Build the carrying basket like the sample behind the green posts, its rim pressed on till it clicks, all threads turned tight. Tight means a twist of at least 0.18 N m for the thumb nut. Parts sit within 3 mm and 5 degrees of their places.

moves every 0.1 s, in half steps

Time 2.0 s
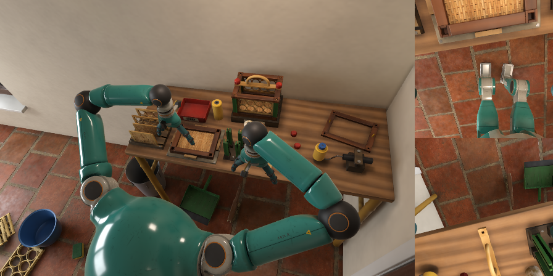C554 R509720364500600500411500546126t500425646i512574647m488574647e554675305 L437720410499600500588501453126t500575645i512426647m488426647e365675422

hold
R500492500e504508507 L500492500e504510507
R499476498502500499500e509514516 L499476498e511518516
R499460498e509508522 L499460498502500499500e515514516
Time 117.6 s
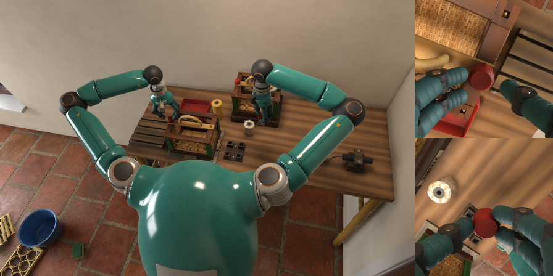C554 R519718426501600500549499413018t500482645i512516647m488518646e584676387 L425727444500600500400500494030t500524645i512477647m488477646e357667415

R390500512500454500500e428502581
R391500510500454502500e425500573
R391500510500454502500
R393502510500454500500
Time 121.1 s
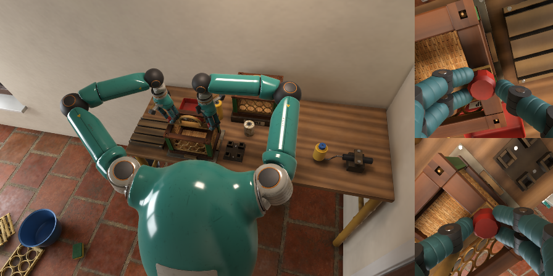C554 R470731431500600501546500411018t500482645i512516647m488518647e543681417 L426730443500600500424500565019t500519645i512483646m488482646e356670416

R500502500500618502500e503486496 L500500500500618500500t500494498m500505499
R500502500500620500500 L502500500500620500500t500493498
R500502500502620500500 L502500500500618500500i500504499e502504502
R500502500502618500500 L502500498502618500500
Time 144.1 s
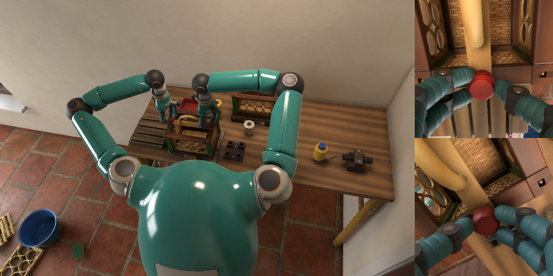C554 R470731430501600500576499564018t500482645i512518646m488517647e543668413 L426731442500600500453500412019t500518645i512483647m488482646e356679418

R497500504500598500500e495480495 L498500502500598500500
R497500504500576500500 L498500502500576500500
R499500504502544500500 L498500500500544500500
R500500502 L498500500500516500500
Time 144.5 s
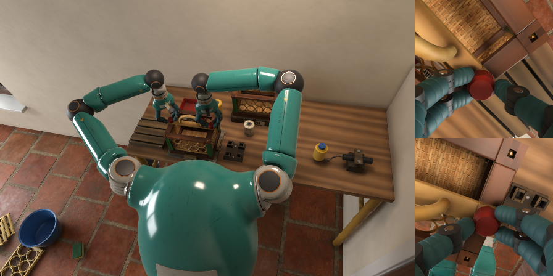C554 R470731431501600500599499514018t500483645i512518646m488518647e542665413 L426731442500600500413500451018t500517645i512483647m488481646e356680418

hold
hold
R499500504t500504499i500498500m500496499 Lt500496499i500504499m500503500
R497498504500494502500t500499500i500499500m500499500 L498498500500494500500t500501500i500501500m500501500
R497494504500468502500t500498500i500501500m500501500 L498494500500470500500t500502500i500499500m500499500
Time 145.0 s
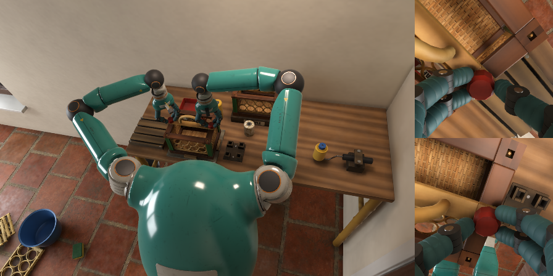C554 R470731431500600500599500514019t500482645i512519647m488519647e542665412 L426731442500600500413500450020t500518646i512482647m488481647e356680418

R500490502500440500500t500498500i500502500m500501500 L500492500500440500500t500503500i500498500m500498500e499484496
R500490500500412500500 L500490500500412500500
R500492498500392500500i500500499 L500490498500392500500
R502496498498384500500t500499500i500499500m500501499e505518505 L502496498498382500500m500501500
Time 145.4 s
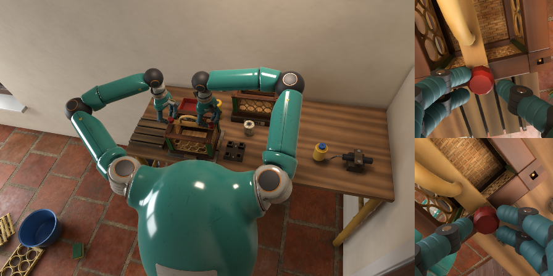C554 R469729431499600500574500568022t500481645i512520646m488520647e543668413 L425729442500600500457500410024t500521646i512480648m488479647e356678418

R502498498500382498500t500498500i500500501 L502498500498380500500t500501500i500499500e502488498
R502500500500382500500i500501501 L502500500500380500500i500499500
R502500500500382500500 L502498500500380500500i500500499
R502504500498382500500 L504502501500380500500
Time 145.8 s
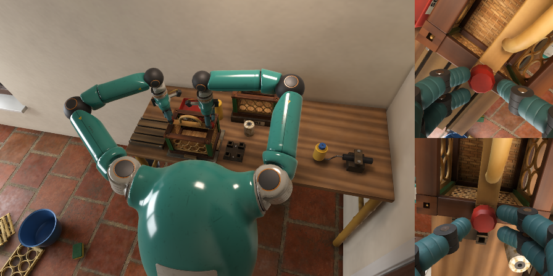C554 R470729431499600500495500600025t500479645i512520647m488520646e544672414 L426729442500600500543500410025t500521646i512479647m488480647e356676417

R502500500500382498500e501516504 L504500503500380500500e504486501
R502500500500382498500 L502500502500382500500
R500498500500382500500 L500498502498380500500
R500500502498382500500 L500500502498380500500e499488496
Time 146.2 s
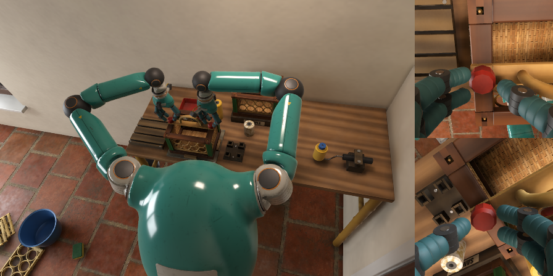C554 R470729431500600500420500560025t500479645i512520647m488521646e544676415 L426729443500600500597500476025t500522646i512480647m488480647e356674417

R502500502500382500500 L500500502500380500500
R502502502500382500500e502512502 L500498502500380500500
R500502502500384500500 L500500502500380500500
R500500502500382498500 L498500502500380500500e501488496
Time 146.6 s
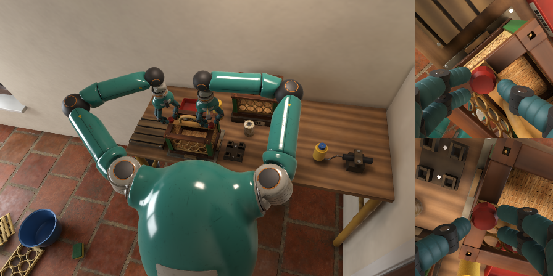C554 R470729431499600500402499478025t500479645i512520647m488521646e544679416 L426729443500600500580500560025t500522646i512480647m488480647e357672417

R500500502500382498500 L498500502500382500500
R498502500498382500500 L498502502498380500500
R498508500498382500500 L498508500498380500500
R498508502500382500500e497512504 L498508500500380500500e501488496
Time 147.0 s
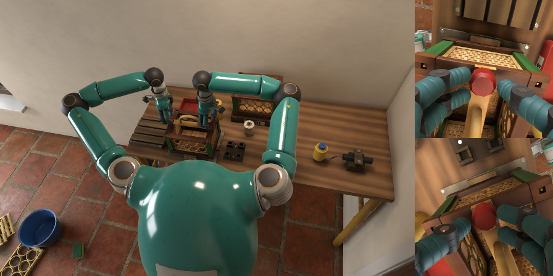C554 R470729431500600500455500411025t500479645i512520647m488521646e543683417 L426730443500600500503500600025t500522646i512480647m488480647e357670416

R498508502500386500500 L498508500500384500500e499486494
R498506500500402500500 L498506500500400500500
R498506500500424500500 L500506500500422500500
R500506500500456500500i500499499 L500506500500456500500
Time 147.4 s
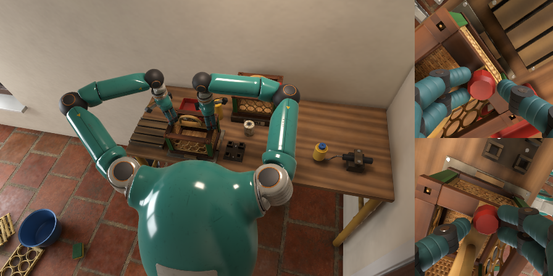C554 R470731431500600500524500403025t500479645i512521647m488521646e543686417 L426731443500600500436500577025t500522646i512480647m488480647e357668415

hold
L498500500500498500500
Lm500500499
Rt500503500i500499500m500497500 Lt500495500i500504500m500501499
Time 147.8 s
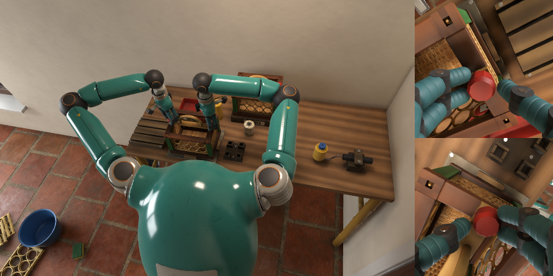C554 R470731431500600500531500405025t500479645i512521646m488521646e543686417 L425731443500600500431500572025t500521646i512480647m488479647e357668415

R500500500500504498500t500504500i500501500m500496500 L500500500500504500500i500505500
R500500500500508498500i500501500m500496500 L500500500500508500500t500495500i500505500m500501500
R500500500500508500500t500504500i500501500m500501500 L500500500500508500500t500493497i500505498m500505498
R500500500500510500500t500506498i500494498m500494498 L500500500500510500500t500478489i500516493m500517494
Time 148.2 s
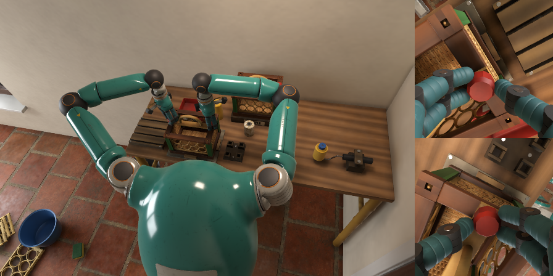C554 R470731431500600500526500403022t500482645i512522647m488520647e543686418 L425732443500600500434500575019t500517645i512483647m488480646e357668415

R502500500500524500500t500521490i500482494m500482493 L502500500500524500500t500472485i500522490m500523491
R502500500500540500500t500532480i500472488m500471486 L502498500500542500500i500520491
R502500500502556500500t500533480i500472488m500471487 L504498501500558500500t500471484i500520491m500525490
R502498500502570500500t500527485i500477491m500477490 L504498501500570500500e502502502
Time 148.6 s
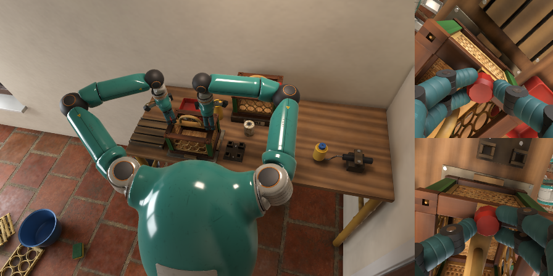C554 R470731432500600501493501400014t500487643i512519646m488517646e543685417 L425732443500600500463500593015t500516645i512486645m488481646e356669416

R502500498500576500500t500522488i500480492m500479491 L504498501500578500500t500473485i500518492m500523490
R502506498498576500500t500518491i500478491m500479491e502492498 L504498501500578500500t500469482i500520491m500526489
R502510498500576500500t500519490i500479491m500480491 L504500499500578500500t500466479i500523489m500529487
R503510496500576500500t500520489m500480490 L502500498500578498500t500465477i500524488m500530486
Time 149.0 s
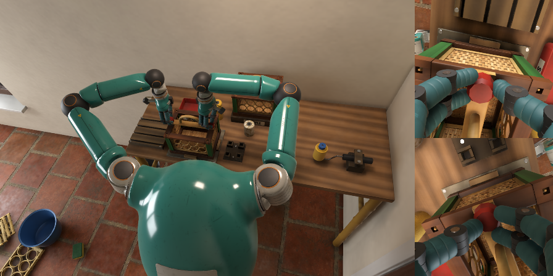C554 R470730432500600501440501420009t500490641i512517646m488515646e543683417 L426732443500600500520500598015t500516645i512487645m488481646e357671416

R503508496500576500500i500478491m500479490 L505498497500578498500e502500500
R501508496500576502500t500521488i500478490 L505498497500578500500
R501508496500576502500t500522487i500477489m500478489e505490497 L505498497502578500500
R501508496500576500500 L503498494500578500500
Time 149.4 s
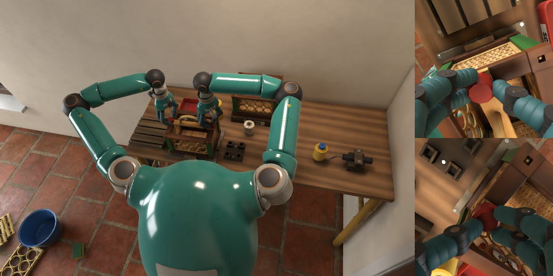C554 R471730431500600501406500465009t500490641i512517646m488514646e544681416 L426732444500600500570500571015t500515644i512487645m488481646e357671417

R499508496500576500500t500523486i500476489m500477488 L503498494500578498500
R499508496500576502500 L501498494500578498500
R497508495500576502500t500525485i500475488m500476487 L501498494500578500500
R496508497500576500500 L499498494500578500500
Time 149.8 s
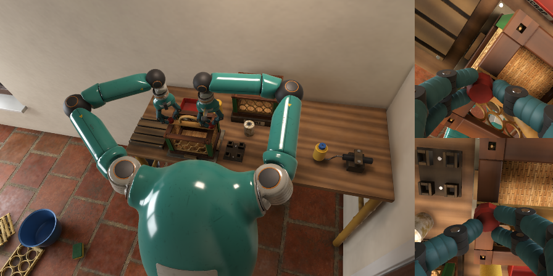C554 R471730431501600500402501520009t500490641i512517646m488514646e544679416 L427732443500600500598500522015t500515644i512487645m488481646e357673417

R496510497500576502500t500526484i500474488m500475487 L499498494500578500500
R494508497500578502500t500526483i500473487m500474486e500490498 L497498493500578500500e496500497
R494508497502576502500e498488498 L497498493500578500500
R494508499502576500500e496492499 L495498493500578498500
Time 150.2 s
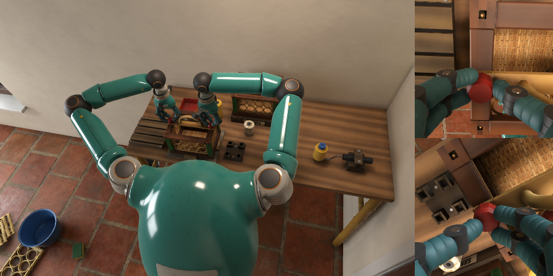C554 R471730430501600500428500570009t500490641i512517646m488514646e544677416 L427732443500600500593500465015t500515644i512487645m488481646e357674418

R494508499502576502500e496494499 L495498495500578500500
R492508501502576502500e496492499 L493498495500576500500
R492508501502576502500e500492498 L492498497498578500500
R492508501502576502500e498496500 L492498497498578500500m500531485
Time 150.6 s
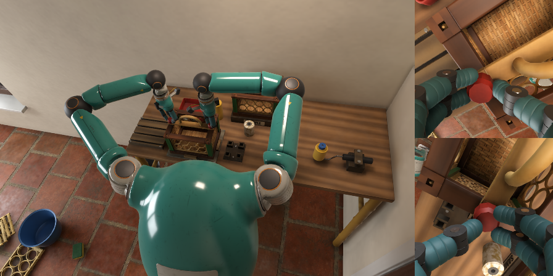C554 R471730430501600500477500597009t500490641i512517646m488514646e544675415 L427732442500600500559500419015t500515644i512487645m488481646e356675418

R491508503502578500500e500492498 L492498497500578500500
R491508503502578500500e494490499 L490498498500576500500
R491508505502576500500e494490499 L490498500500576500500
R493508505502572502500e498490498 L490498500500574502500
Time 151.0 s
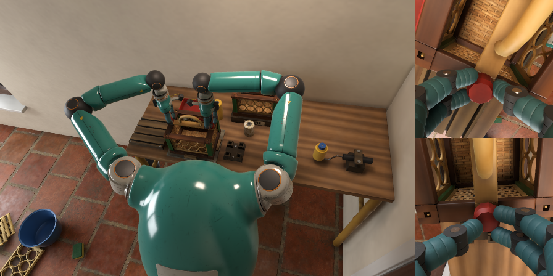C554 R471730430501600499532500595009t500490641i512517646m488514646e544672414 L427732442501600500506500400015t500515644i512487645m488481646e356677418

R493508505502556502500e496494499 L490496500500556502500
R493508505502538500500 L491496503500538500500
R498500502500486500500 L498502502500486500500
hold
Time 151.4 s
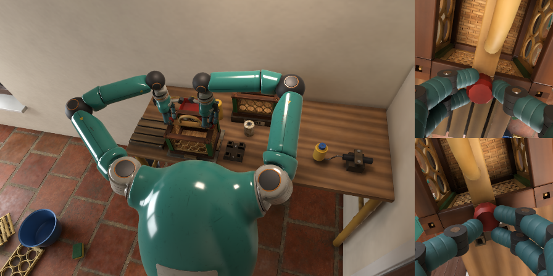C554 R471730430500600499542500591008t500491641i512517646m488514646e544671414 L427732442500600501495501400014t500515644i512488645m488480646e356677418

Lt500466478i500522489
hold
hold
R493508503502516500500 L491500505498530500500
R491512507502532500500 L487498504498556500500
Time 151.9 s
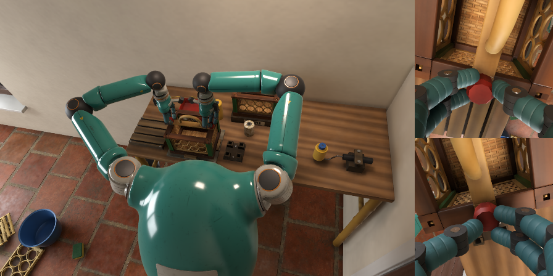C554 R471730430500600500546500589008t500491641i512517646m488514646e544671414 L427732442501600500487500401014t500515644i512488645m488481646e356678418

R491512507502524500500 L485498506500542502500
L487498506500516502500m500532484
hold
hold
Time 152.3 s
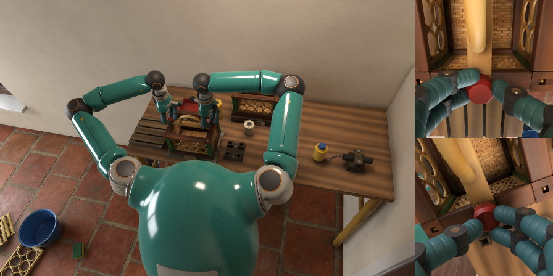C554 R471730430500600500555500584008t500491641i512517646m488514646e543671414 L427732442500600500469500405014t500515644i512488645m488480646e356678418

Rt500525484m500475486 Lt500474486i500516493m500525489
R493514507t500514492i500483492m500486492 L489500506t500490496i500506498m500509497
Rt500490502i500504499m500507499 Lt500501500i500499500m500499500
Rt500473505i500519501m500522501 Lt500502500i500498500m500498500
R493512507t500468506i500522502m500525502 Lt500502500i500498500m500497500
R497504504t500473503m500521501 L491498505t500503500i500497500m500496500
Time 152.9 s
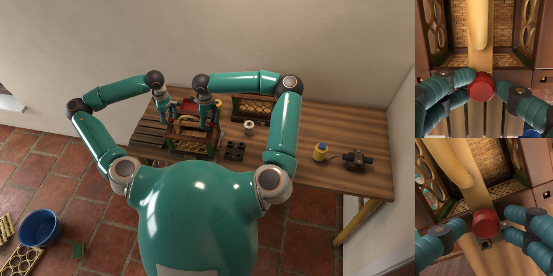C554 R469732431500600500555500584045t500469645i512531647m488531647e543672415 L426732442500600500468500405022t500519645i512483646m488478646e355678418

R500482500t500490500i500507500m500508500 L493484503t500513500i500486500m500488500
R502464498t500499500 L494466499t500522499i500477499m500483500
R510448490t500503500m500499500 L484448497t500517500i500480500m500488500e490474486
R524440480e506480491 L470440497t500508500i500490500e482470475
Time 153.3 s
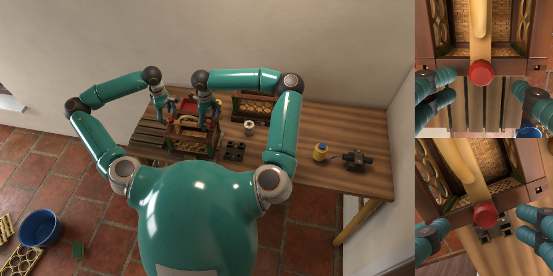C554 R470725430500600500555500584062t500459646i512538647m488539646e544668413 L424725442500600500469500405057t500538645i512464646m488464646e355676416

R540446468500500502500e543468473 L450446494i500498501e466476462
R554464458 L433462491e457488454
R558462455 L426462492
R556474457 L431474490i500501500
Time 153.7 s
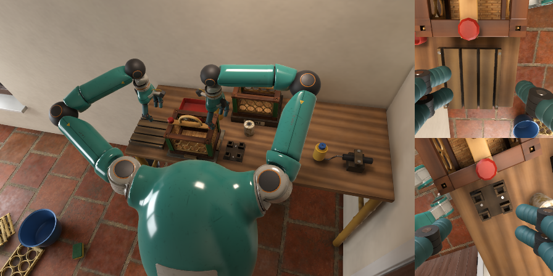C554 R481715422499600501555500583061t500460646i512538647m488538646e555662406 L411715441500600500469500405061t500539645i512461647m488462646e346671407

R542480467 L446480493
R530484479 L462486498
R516492489 L480492499
R505498497
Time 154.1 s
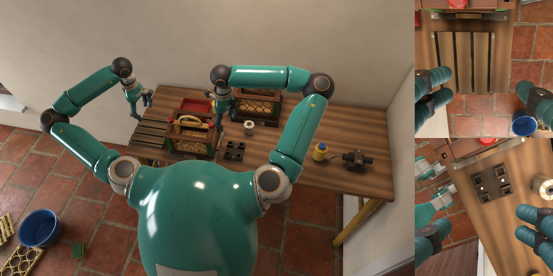C554 R488712417499600500555500583061t500460646i512538647m488538646e562661402 L402712440500600500469500405060t500539645i512462647m488462646e342671400

L500500500
hold
hold
hold
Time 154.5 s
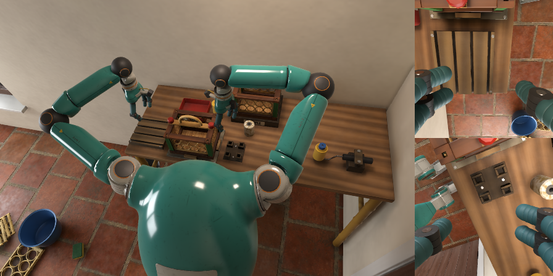C554 R488712417500600500555500583061t500460646i512538647m488538646e561661402 L402712440500600500469500405060t500539645i512462647m488462646e342671401

hold
hold
hold
hold
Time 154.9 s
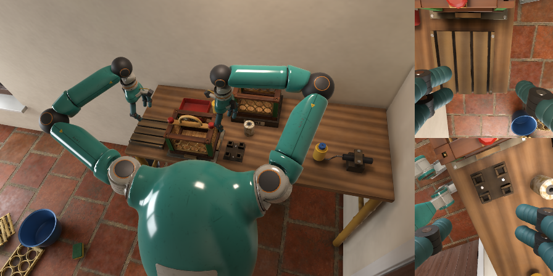C554 R488712417500600500555500583061t500460646i512538647m488538646e561661402 L402712440500600500469500405060t500539645i512462647m488462646e342671401

hold
hold
hold
hold
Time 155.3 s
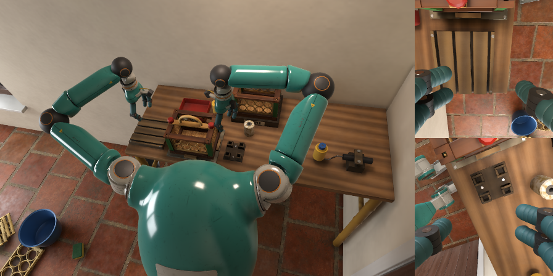C554 R488712417500600500555500583061t500460646i512538647m488538646e561661402 L402712440500600500469500405060t500539645i512462647m488462646e342671401

done
